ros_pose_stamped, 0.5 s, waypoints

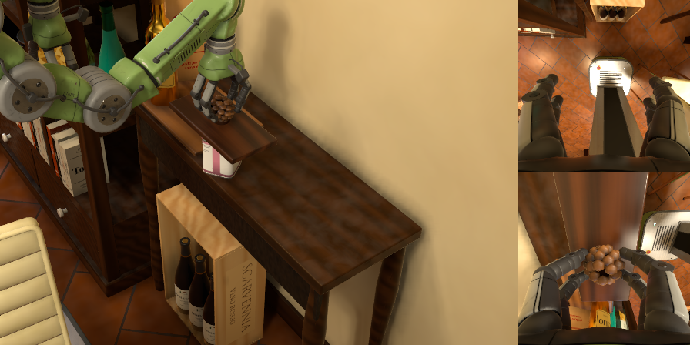R 578 -142 164, 0 0 -100, -100 -1 0, 42, tips 19 -29 146, 18 29 146, -18 29 146, -18 -29 146. L 309 78 222, 0 0 -100, 0 -100 0, 126, tips 18 74 147, 18 -74 147, -18 -74 147, -18 74 147. Camera -120 -1194 1057, 46 60 -65, 81 -59 3
right_pose: {position: {x: 0.5784, y: -0.1421, z: 0.1638}, orientation: {x: 0.709, y: -0.705, z: -0.001, w: 0.002}}
right_gripper: {position: 0.0422}
right_thumb: {thumb_x: 0.0188, thumb_y: -0.0290, thumb_z: 0.1461}
right_index: {index_x: 0.0184, index_y: 0.0292, index_z: 0.1460}
right_middle: {middle_x: -0.0184, middle_y: 0.0289, middle_z: 0.1460}
right_ring: {ring_x: -0.0184, ring_y: -0.0287, ring_z: 0.1460}
left_pose: {position: {x: 0.3086, y: 0.0781, z: 0.2222}, orientation: {x: -1.000, y: 0.000, z: 0.001, w: 0.001}}
left_gripper: {position: 0.1261}
left_thumb: {thumb_x: 0.0184, thumb_y: 0.0740, thumb_z: 0.1466}
left_index: {index_x: 0.0184, index_y: -0.0741, index_z: 0.1465}
left_middle: {middle_x: -0.0184, middle_y: -0.0741, middle_z: 0.1465}
left_ring: {ring_x: -0.0184, ring_y: 0.0741, ring_z: 0.1465}

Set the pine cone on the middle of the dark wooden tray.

right_pose: {position: {x: 0.5786, y: -0.1427, z: 0.1773}, orientation: {x: 0.709, y: -0.705, z: 0.000, w: 0.002}}
right_gripper: {position: 0.0629}
right_thumb: {thumb_x: 0.0188, thumb_y: -0.0417, thumb_z: 0.1461}
right_index: {index_x: 0.0184, index_y: 0.0418, index_z: 0.1461}
right_middle: {middle_x: -0.0184, middle_y: 0.0426, middle_z: 0.1461}
right_ring: {ring_x: -0.0184, ring_y: -0.0419, ring_z: 0.1461}
left_pose: {position: {x: 0.3084, y: 0.0782, z: 0.2223}, orientation: {x: -1.000, y: 0.000, z: 0.000, w: 0.001}}
